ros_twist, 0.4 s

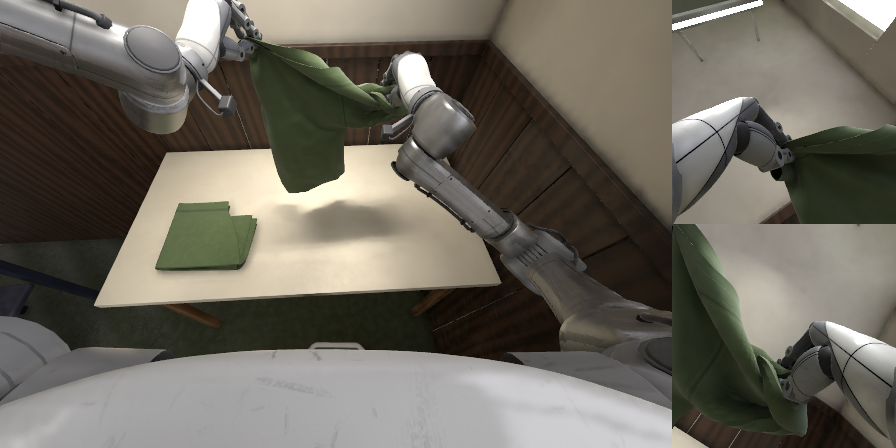R 697 -116 463, 75 16 -64, 63 13 77, 6, tips 15 31 135, 26 53 135, 7 54 136, -12 51 131. L 666 164 573, 83 -30 -47, -44 16 -88, 0, tips 17 -41 135, 26 -53 135, 9 -54 137, -11 -52 132. Base. Camera 126 1 763, 54 0 -84, 1 -100 0

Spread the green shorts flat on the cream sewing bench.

right_twist: {linear: {x: -0.003, y: -0.001, z: 0.000}, angular: {x: -0.03, y: 0.11, z: 0.00}}
right_gripper: {position: 0.066}
right_thumb: {thumb_x: -0.027, thumb_y: -0.178, thumb_z: 0.045}
right_index: {index_x: 0.018, index_y: 0.158, index_z: 0.031}
right_middle: {middle_x: 0.008, middle_y: 0.142, middle_z: 0.019}
right_ring: {ring_x: 0.001, ring_y: 0.128, ring_z: 0.008}
left_twist: {linear: {x: -0.005, y: -0.006, z: 0.022}, angular: {x: 0.00, y: 0.00, z: 0.00}}
left_gripper: {position: 0.000}
left_thumb: {thumb_x: 0.000, thumb_y: 0.000, thumb_z: 0.000}
left_index: {index_x: 0.000, index_y: 0.000, index_z: 0.000}
left_middle: {middle_x: 0.000, middle_y: 0.000, middle_z: 0.000}
left_ring: {ring_x: 0.000, ring_y: 0.000, ring_z: 0.000}
cmd_vel: {linear: {x: 0.000, y: 0.000}, angular: {z: 0.000}}
